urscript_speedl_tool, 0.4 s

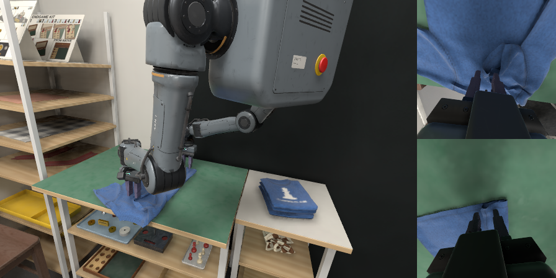R -87 532 1054, 0 100 0, 95 0 -30, 30. L -285 531 760, 0 100 0, 95 0 -30, 27. Base. Camera 571, 2 33 94, 100 -7 0

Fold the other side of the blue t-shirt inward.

speedl(in_tool([0.002, -0.039, -0.115, 0.00, 0.00, 0.00]), a=5) # right
rq_move(147) # right
speedl(in_tool([-0.002, -0.058, -0.114, 0.00, 0.01, 0.00]), a=5) # left
rq_move(145) # left
set_base([0.000, 0.000, 0.000])
